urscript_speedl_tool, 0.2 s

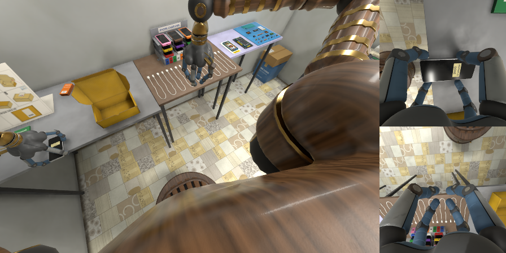R 35 443 515, 0 100 0, -95 0 32, 30, tips 0 -25 179, 25 0 179, 0 25 179, -25 0 179. L -731 664 221, -6 99 11, -97 -9 24, 100, tips 0 58 179, 60 1 179, -1 -61 179, -63 0 178. Base. Head -26 61. Camera 1496, 0 87 48, 100 0 0

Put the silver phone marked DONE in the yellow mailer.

speedl(in_tool([0.000, 0.000, 0.000, 0.00, 0.00, 0.00]), a=5) # right
rq_move(216) # right
set_thumb([0.000, 0.000, 0.000]) # right
set_index([0.000, 0.000, 0.000]) # right
set_middle([0.000, 0.000, 0.000]) # right
set_ring([0.000, 0.000, 0.000]) # right
speedl(in_tool([-0.001, -0.002, -0.004, 0.08, 0.07, 0.01]), a=5) # left
rq_move(145) # left
set_thumb([0.000, 0.000, 0.000]) # left
set_index([0.000, 0.000, 0.000]) # left
set_middle([0.000, 0.000, 0.000]) # left
set_ring([0.000, 0.000, 0.000]) # left
set_base([0.000, 0.000, 0.00])
set_head([0.00, 0.00])
